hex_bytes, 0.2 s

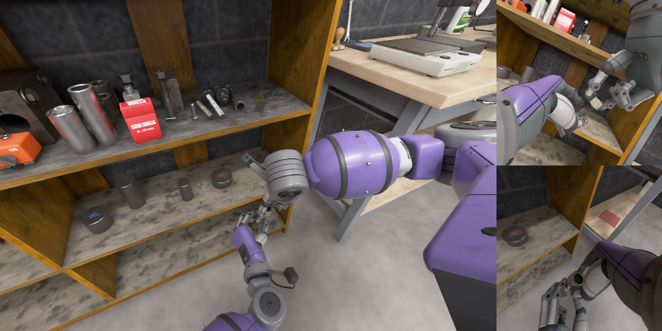R 51 455 330, -36 93 -3, 64 27 72, 17, tips 15 23 124, 15 65 125, 7 44 69, -10 41 61. L 31 498 326, 37 33 87, 81 35 -48, 12, tips 15 -32 124, 23 -59 125, 6 -59 125, -10 -43 56. Head -36 42. Camera 1083, 0 67 74, 100 0 0

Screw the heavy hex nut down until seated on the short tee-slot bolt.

8008008007FF80282EFAE8008008008008008008018017F08008007ED800800800800800800FFF800800800800800800800800800800800800800800
